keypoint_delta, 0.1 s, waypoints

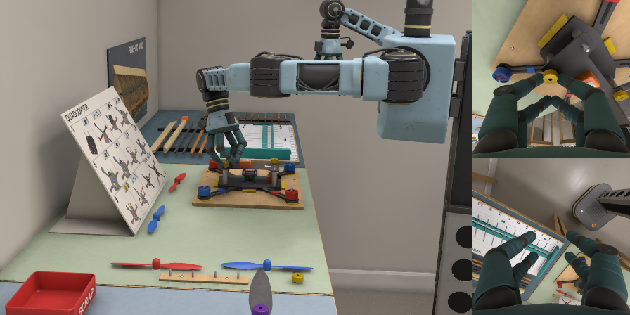R 299 255 1960, 0 100 0, 45 0 -89, 42, tips 19 -29 131, 19 29 131, -19 29 131, -19 -29 131. L -8 420 1554, 24 93 -27, 75 -1 66, 15, tips 18 14 130, 19 -17 131, -19 -5 127, -19 6 127. Base. Camera 509, 1 26 97, 100 -2 0

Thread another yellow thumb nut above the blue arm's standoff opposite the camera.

R500500501500501499500501499t500499501i500500500m500500500r500500500 L520500507422499452435499505t500489496i500522490m500509495r500492496 B500499500
